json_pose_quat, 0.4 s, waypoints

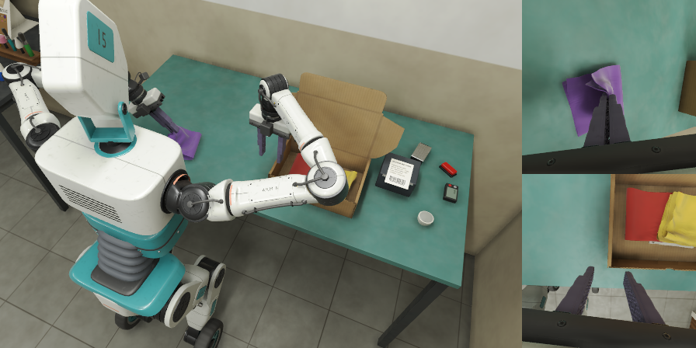R 357 -301 173, 0 0 -100, -10 -100 0, 52. L 407 106 78, 17 -53 -83, 26 -79 56, 3. Base. Camera -360 -579 1018, 58 25 -77, 40 -91 1
{"right": {"position": [0.357, -0.301, 0.173], "rotation": [0.001, -0.999, 0.049, 0.000], "gripper": 0.052}, "left": {"position": [0.407, 0.106, 0.078], "rotation": [0.288, 0.944, 0.153, 0.045], "gripper": 0.003}, "base": [0.000, 0.000, 0.000]}

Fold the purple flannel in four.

{"right": {"position": [0.357, -0.301, 0.172], "rotation": [-0.002, -0.999, 0.048, -0.001]}, "left": {"position": [0.417, 0.113, 0.062], "rotation": [0.304, 0.939, 0.150, 0.051], "gripper": 0.000}}
